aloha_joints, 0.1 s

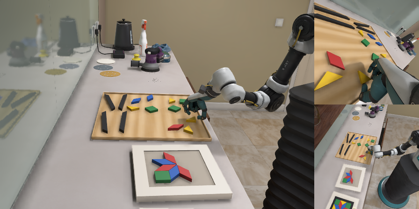R joints -2 16 114 -21 -105 75, 346 -400 23, 0 0 -100, 17 -98 0, 23, tips 16 20 106, 17 74 107, 6 44 74, -10 40 66, -22 39 59. Torso joints 447. Base. Camera 1147 436 548, -54 -75 -38, -82 57 6
[-0.039, 0.288, 1.995, -0.364, -1.829, 1.309, 0.24, 0.016, 0.020, 0.106, 0.017, 0.074, 0.107, 0.006, 0.044, 0.074, -0.010, 0.040, 0.066, -0.022, 0.039, 0.059, 0.447, 0.000, 0.000, 0.000]

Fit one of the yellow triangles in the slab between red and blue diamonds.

[-0.033, 0.273, 1.970, -0.382, -1.816, 1.302, 0.24, 0.016, 0.020, 0.107, 0.017, 0.074, 0.107, 0.006, 0.044, 0.074, -0.010, 0.040, 0.066, -0.021, 0.039, 0.059, 0.447, 0.000, 0.000, 0.000]
